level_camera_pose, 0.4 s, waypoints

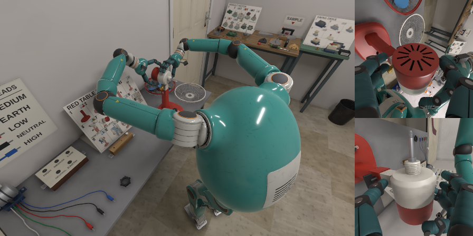R -55 520 850, -47 49 -73, -26 -87 -42, 102, tips 0 -60 145, 12 59 147, -12 59 147. L -109 521 869, 67 64 38, 37 -73 57, 100, tips 0 60 145, 12 -57 147, -12 -58 147. Base. Camera 796, 2 71 70, 100 -2 0
R486630463453549427474413458102t500500500i500500500m500500500 L473630467567564538537427557100t500500500i500500500m500500500 B500500500

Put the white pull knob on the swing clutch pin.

R498625474450543425478410463102t500499500m500501500 L461622457565568533545430555101m500499500
